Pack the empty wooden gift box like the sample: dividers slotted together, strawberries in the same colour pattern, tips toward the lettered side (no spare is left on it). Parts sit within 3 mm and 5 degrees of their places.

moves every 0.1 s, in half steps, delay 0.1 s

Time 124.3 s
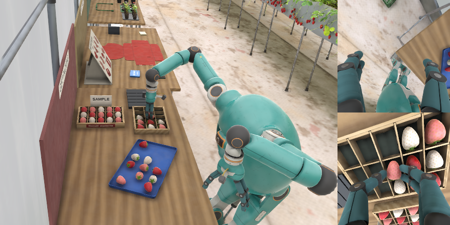C530 R493745668500600500492500400027t500477646i512520647m488522647e549671715 L563701469500600500418500557126t500575645i512426647m488426647e632671459

hold
Rt500499500i500501500m500501500
hold
hold
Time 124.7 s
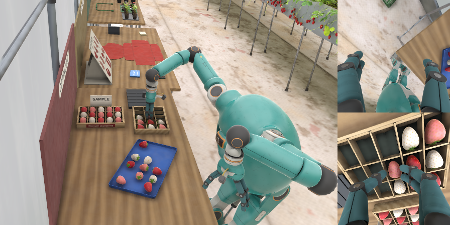C530 R493744668500600500492500400029t500476646i512521647m488523647e549671715 L563701469500600500418500557126t500575645i512426647m488426647e632671459

Rt500499500i500501500m500501500
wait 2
R501480494t500493500i500509500m500507500
R503462483
R505470445498502501500
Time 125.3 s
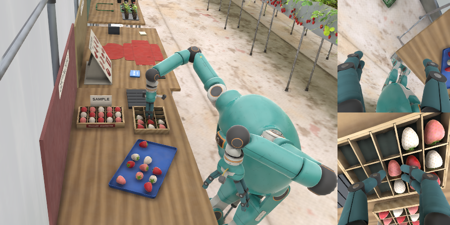C530 R493743667500600500492500400035t500473646i512524647m488525647e549671715 L563701469500600500418500557126t500575645i512426647m488426647e632671459

R510486405i500503499
R511496383500502500500
R513500376e404556453
R515502375500502500500e401550435
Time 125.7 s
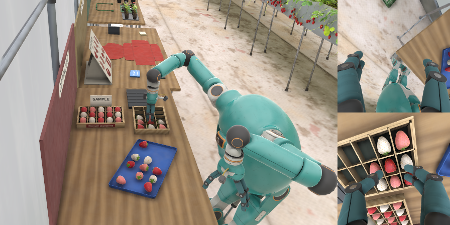C530 R495738649500600500491500400046t500468646i512531647m488531647e537678712 L563701469500600500418500557126t500575645i512426647m488426647e632671459

R515500375500504500500e402546420
R515502375e409544408
R512502374e417536395
R512502374498504501500
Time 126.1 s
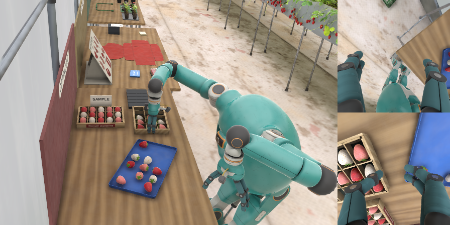C530 R499739622500600501489501401046t500468646i512531646m488531647e516688694 L563701469500600500418500557126t500575645i512426647m488426647e632671459

R515502375
R515500375499502498500
R515502375499502498500
R515502375
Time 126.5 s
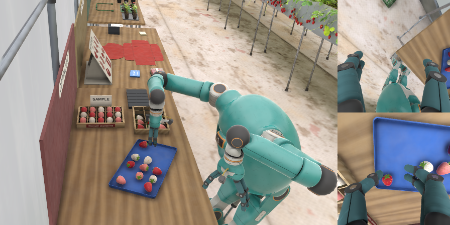C530 R502739594500600501487501401046t500468646i512531646m488531647e502694668 L563701469500600500418500557126t500575645i512426647m488426647e632671459

R516502376498502501500e488498382
R514502380498504501500
R512502389
R509514423
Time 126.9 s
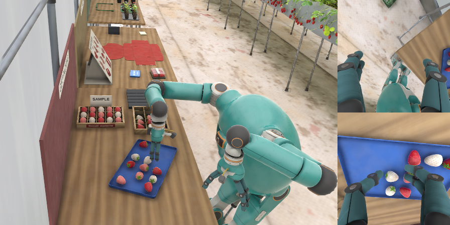C530 R505739567500600500485500401046t500468646i512531646m488531647e499694641 L563701469500600500418500557126t500575645i512426647m488426647e632671459

R504520461
R501516487
hold
hold
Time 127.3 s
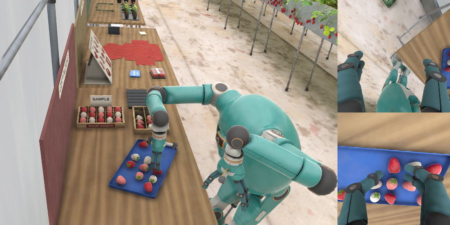C530 R507742556500600500485500401046t500468646i512531646m488531647e501696630 L563701469500600500418500557126t500575645i512426647m488426647e632671459

hold
R501514502t500506499i500496500m500494499
R501530502
R501534502t500505500i500495500m500494500
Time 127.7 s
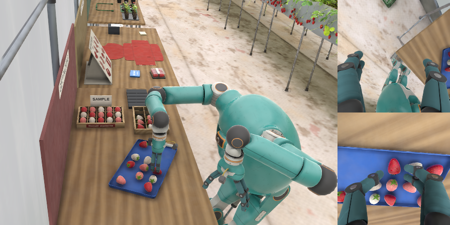C530 R507744556500600500485500401041t500471645i512529646m488528647e501697630 L563701469500600500418500557126t500575645i512426647m488426647e632671459

R500528500500498500500t500504500i500496500m500495500
R500516500t500504500i500496500m500495500
Rt500505500i500496500m500495500
Rt500504500i500496500m500495500
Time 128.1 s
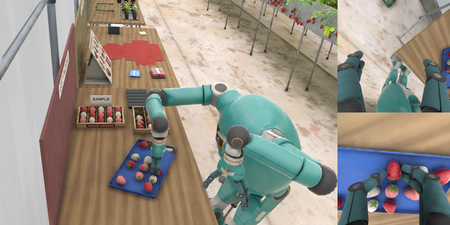C530 R507749556500600500486500401031t500476645i512524646m488522647e501700631 L563701469500600500418500557126t500575645i512426647m488426647e632671459

Rt500499500i500496500m500501500
Ri500496501
Ri500496501
Ri500498500
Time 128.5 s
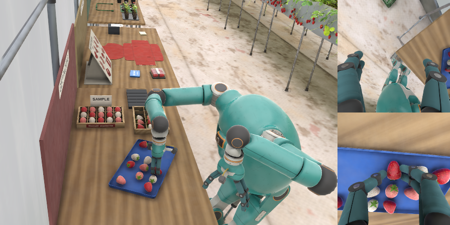C530 R507749556500600500486500401029t500475645i512520647m488523647e501700631 L563701469500600500418500557126t500575645i512426647m488426647e632671459

Rt500503499i500499499m500497499
hold
R500498500
R500480500t500502500i500498499
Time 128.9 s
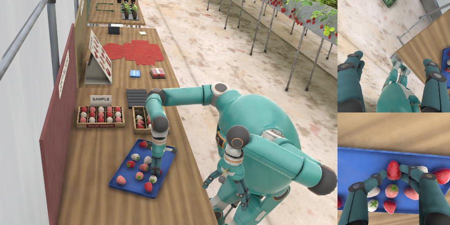C530 R507749556500600500486500401028t500476645i512520647m488521646e501700631 L563701469500600500418500557126t500575645i512426647m488426647e632671459

R500460503
R500452517
R500454539i500499500
R500466570e493478566
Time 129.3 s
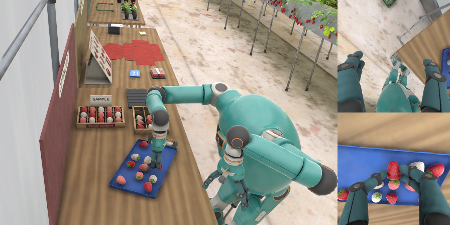C530 R507741559500600500486500401027t500476645i512519646m488521646e500696632 L563701469500600500418500557126t500575645i512426647m488426647e632671459

R499484600500498500500
R502494618
R503498623502498499500
R500498622502498499500
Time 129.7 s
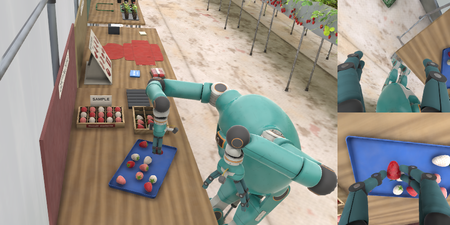C530 R507737581499600499487499401027t500476645i512520647m488521646e499694652 L563701469500600500418499557126t500575645i512426647m488426647e632671459

R502500621502498499500
R503500623502498499500
R501498624502498499500e561470626
R500498622502498499500
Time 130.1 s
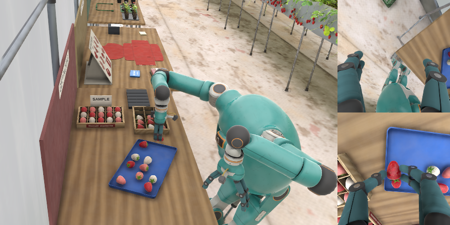C530 R507737608500600499488499401027t500476645i512520647m488521646e507692679 L563701469500600500418499557126t500575645i512426647m488426647e632671459

R502498621502498499500
R502500621500498500500
R501498624500498500500
R501498624502498499500
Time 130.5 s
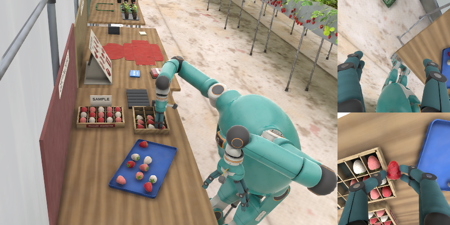C530 R507737635500600499490499401027t500476645i512520647m488521646e526683704 L563701469500600500418499557126t500575645i512426647m488426647e632671459

R502498621503498500500
R500498619
R501498609500498500500e604444515
R501506578
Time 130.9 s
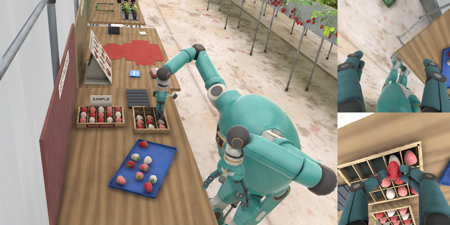C530 R507737661500600500491500400027t500476645i512520647m488521646e554667716 L563701469500600500418499557126t500575645i512426647m488426647e632671459

R499512544
R499510520
hold
hold
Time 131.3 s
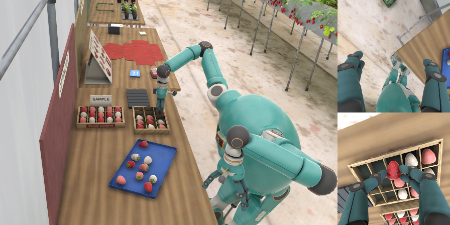C530 R507739670500600499492499400027t500476645i512520647m488521646e563662717 L563701469500600500418500557126t500575645i512426647m488426647e632671459

hold
R500514497
R500526497
R499526498m500499500
R500522500i500499500
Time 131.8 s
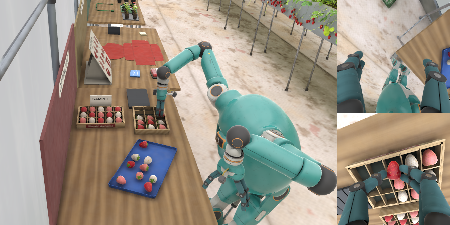C530 R508742670500600500492500400027t500476645i512520647m488521646e562663717 L563701469500600500418500557126t500575645i512426647m488426647e632671459

Rt500501500
R500504500500498500500
hold
hold
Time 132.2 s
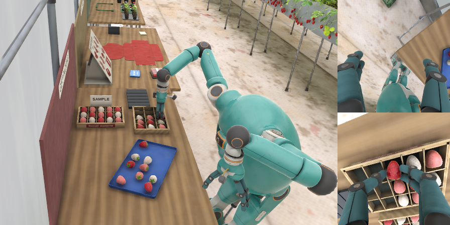C530 R507745670500600500492500400028t500476646i512520647m488521646e561663717 L563701469500600500418500557126t500575645i512426647m488426647e632671459

Rt500499500i500501500m500501500
hold
hold
Rt500499500m500501500
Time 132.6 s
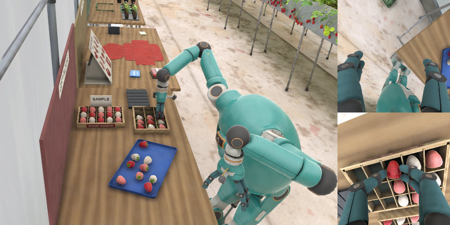C530 R507745670500600500493500400029t500476646i512520647m488522646e561663717 L563701469500600500418500557126t500575645i512426647m488426647e632671459

Ri500501500m500501500
Rm500501500
Rm500501500
Rm500501500
Ri500501500m500501500
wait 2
R499480496t500493500i500509500m500507500
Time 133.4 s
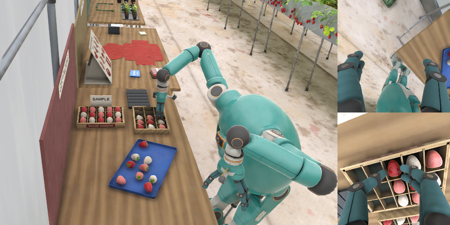C530 R507745670500600500493500400032t500475646i512522647m488524647e561663717 L563701469500600500418500557126t500575645i512426647m488426647e632671459

R499462484500502500500
R493470449501508502500
R487486409500514500500
R484496387500516500500
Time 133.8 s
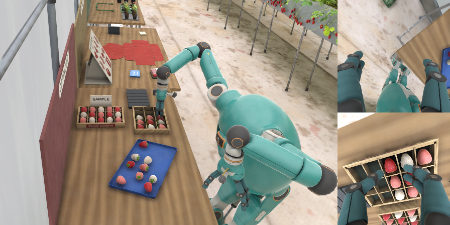C530 R507739664499600500490500401045t500468646i512530647m488530647e558665716 L563701469500600500418500557126t500575645i512426647m488426647e632671459

R484500379500516500500
R484502377500516500500e367584439
R482502376500518500500e375572419
R483502375500518500500e388558403
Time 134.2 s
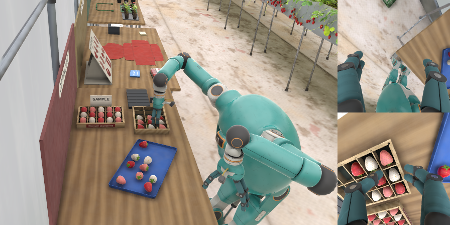C530 R504739639500600500478500402046t500468646i512531647m488531647e531681708 L563701469500600500418500557126t500575645i512426647m488426647e632671459

R484502377499518498500e404546391
R484502377500516500500e419538388
R484500377498516501500e435526382
R487502377498518501500e448518380
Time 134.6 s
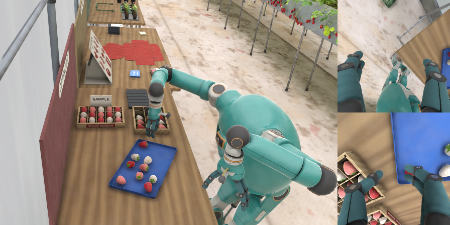C530 R500739612500600501466501406046t500468646i512531647m488531647e509692685 L563701469500600500418500557126t500575645i512426647m488426647e632671459

R486502378498518501500e461512381
R484502377500516500500e471508379
R484500377498516501500
R486502383498516501500
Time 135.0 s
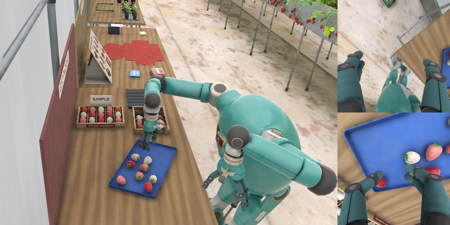C530 R497739584500600501453501412046t500468646i512531647m488531647e500695658 L563701469500600500418500557126t500575645i512426647m488426647e632671459

R487504394498514501500
R490512426498510501500
R494520463
R496516488
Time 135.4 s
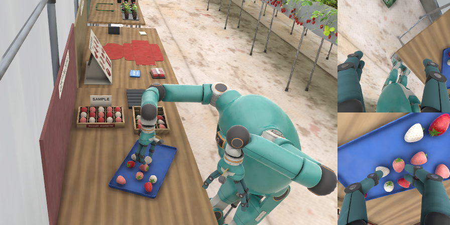C530 R494740562500600501444501417046t500468646i512531647m488531647e500696635 L563701469500600500418500557126t500575645i512426647m488426647e632671459

R499506498
hold
hold
R500516500500498500500t500505500i500495500m500496500
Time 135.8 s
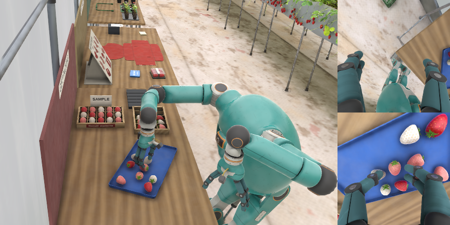C530 R494742561500600500444500417046t500468646i512531647m488531647e500697634 L563701469500600500418500557126t500575645i512426647m488426647e632671459

R500530500500496500500i500494500m500495500
R502534499t500506500i500494500m500495500
R502528499t500506500i500494500m500495500
R500516500t500506500i500494500m500495500
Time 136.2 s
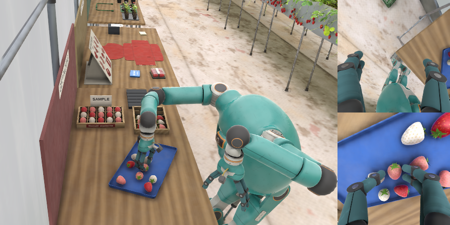C530 R494748560500600500446500416035t500473646i512525647m488526647e500700634 L563701469500600500418500557126t500575645i512426647m488426647e632671459

Rt500506500i500494500m500495500
Rt500506500i500494500m500495500
Rt500502499i500498499m500499499
Rt500503498m500499499
hold
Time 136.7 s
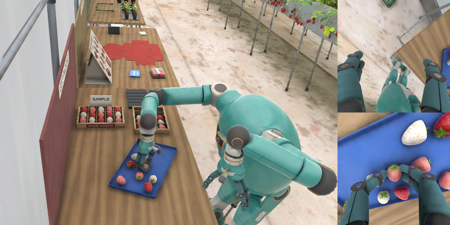C530 R494749560500600500446500416026t500478646i512520647m488522647e500701635 L563701469500600500418500557126t500575645i512426647m488426647e632671459

Rt500502499i500498499m500498500
Ri500497499
hold
R500498500
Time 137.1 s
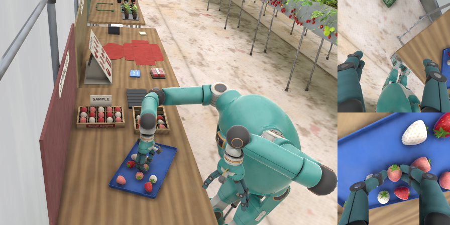C530 R494749560500600500446500416026t500478645i512521647m488523647e500701635 L563701469500600500418500557126t500575645i512426647m488426647e632671459

R500482500
R500462503
R499452513500506500500
R497452527500516500500e497470524
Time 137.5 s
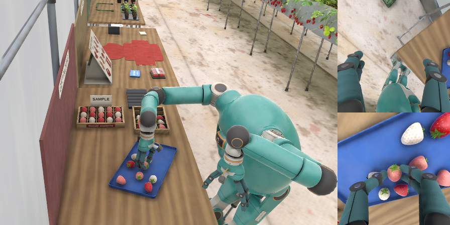C530 R494745561500600500446500416026t500478645i512520647m488522647e500699635 L563701469500600500418500557126t500575645i512426647m488426647e632671459

R491466560500534500500e496476557
R488484591500550500500
R485496608500558500500
R484498614502562499500
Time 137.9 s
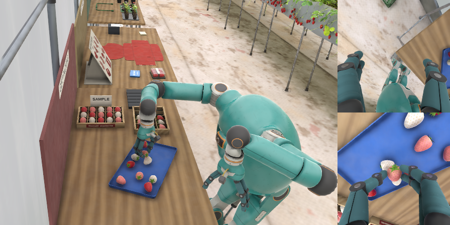C530 R492737573499600500427499432026t500478645i512520647m488522647e499694647 L563701469500600500418499557126t500575645i512426647m488426647e632671459

R484500616502564499500
R484500616502564499500
R487500617502566499500e536482604
R485498615500566500500
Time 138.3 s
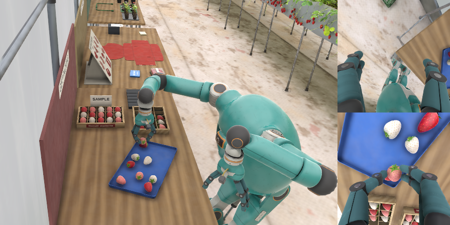C530 R488737598500600500404500473026t500478645i512520647m488522647e503694671 L563701469500600500418499557126t500575645i512426647m488426647e632671459

R485498615500564500500
R484500616502562499500
R484500616502564499500
R484498616503564500500
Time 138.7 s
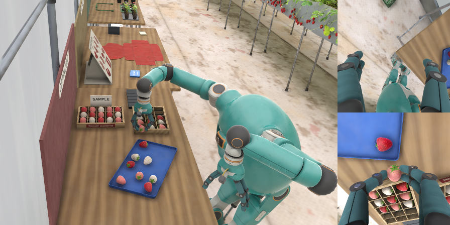C530 R485737624500600500402500522026t500478645i512520647m488522647e515689692 L563701469500600500418499557126t500575645i512426647m488426647e632671459

R485498615501564502500
R485498615500564500500
R485498615500564500500
R484500614503562500500
